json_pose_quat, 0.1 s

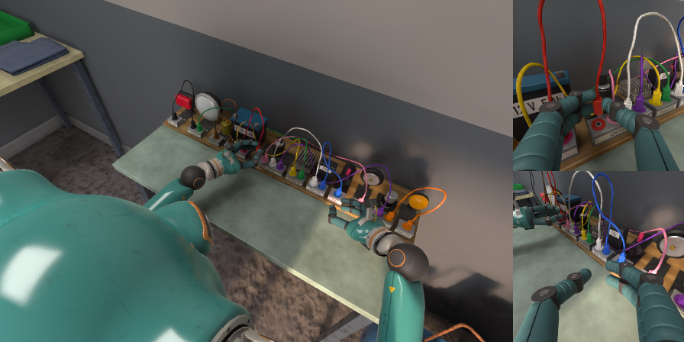R 481 -245 107, 58 65 -49, 74 -67 -1, 20, tips 0 -19 145, 12 18 147, -12 18 147. L 567 66 85, 92 -37 -10, -38 -92 -13, 7, tips 0 12 145, 12 -12 146, -12 -13 147. Base. Camera 12 -221 729, 57 29 -77, 50 -86 5
{"right": {"position": [0.481, -0.245, 0.107], "rotation": [0.206, -0.791, -0.347, -0.460], "gripper": 0.020, "thumb": [0.000, -0.019, 0.145], "index": [0.012, 0.018, 0.147], "middle": [-0.012, 0.018, 0.147]}, "left": {"position": [0.567, 0.066, 0.085], "rotation": [0.082, 0.717, -0.188, 0.666], "gripper": 0.007, "thumb": [0.000, 0.012, 0.145], "index": [0.012, -0.012, 0.146], "middle": [-0.012, -0.013, 0.147]}, "base": [0.000, 0.000, 0.000]}

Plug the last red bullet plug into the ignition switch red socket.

{"right": {"thumb": [0.000, -0.019, 0.146], "middle": [-0.012, 0.018, 0.146]}, "left": {"position": [0.568, 0.068, 0.077], "rotation": [0.083, 0.714, -0.189, 0.669], "gripper": 0.000, "thumb": [0.000, 0.006, 0.143], "index": [0.012, -0.008, 0.145], "middle": [-0.012, -0.006, 0.145]}}
